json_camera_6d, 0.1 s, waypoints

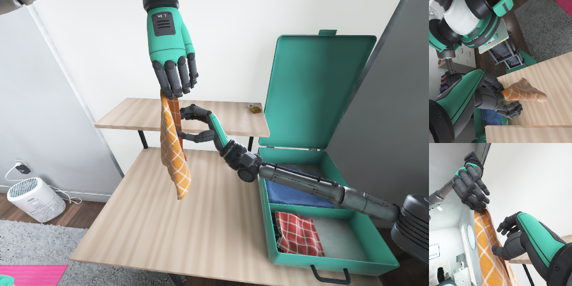R -92 -52 434, -100 -6 1, 6 -99 11, 35, tips 15 22 125, 21 72 126, 4 72 126, -12 72 122, -27 74 110. L -92 -115 357, 1 55 84, -22 -81 54, 0, tips 14 -51 120, 21 -58 126, 4 -52 123, -12 -51 122, -27 -52 109. Base. Head 6 37. Camera 676, 0 -78 -63
{"right": {"position": [-0.092, -0.052, 0.434], "rotation": [-0.005, -0.113, -0.994, 0.062, -0.992, 0.112], "gripper": 0.035, "thumb": [0.015, 0.022, 0.125], "index": [0.021, 0.072, 0.126], "middle": [0.004, 0.072, 0.126], "ring": [-0.012, 0.072, 0.122], "little": [-0.027, 0.074, 0.110]}, "left": {"position": [-0.092, -0.115, 0.357], "rotation": [-0.975, 0.187, -0.116, -0.220, -0.815, 0.536], "gripper": 0.000, "thumb": [0.014, -0.051, 0.120], "index": [0.021, -0.058, 0.126], "middle": [0.004, -0.052, 0.123], "ring": [-0.012, -0.051, 0.122], "little": [-0.027, -0.052, 0.109]}, "base": [0.000, 0.000, 0.000], "head": [0.107, 0.653]}

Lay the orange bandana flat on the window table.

{"right": {"position": [-0.095, -0.039, 0.451], "rotation": [-0.010, -0.113, -0.994, 0.068, -0.991, 0.112], "gripper": 0.035, "thumb": [0.015, 0.022, 0.125], "index": [0.021, 0.071, 0.126], "middle": [0.004, 0.071, 0.125], "ring": [-0.012, 0.071, 0.122], "little": [-0.027, 0.073, 0.110]}, "left": {"position": [-0.092, -0.115, 0.357], "rotation": [-0.974, 0.194, -0.117, -0.226, -0.812, 0.538], "gripper": 0.000, "thumb": [0.018, -0.066, 0.111], "index": [0.020, -0.041, 0.119], "middle": [0.004, -0.047, 0.121], "ring": [-0.012, -0.051, 0.122], "little": [-0.028, -0.053, 0.109]}, "base": [0.000, -0.001, 0.000], "head": [0.108, 0.655]}
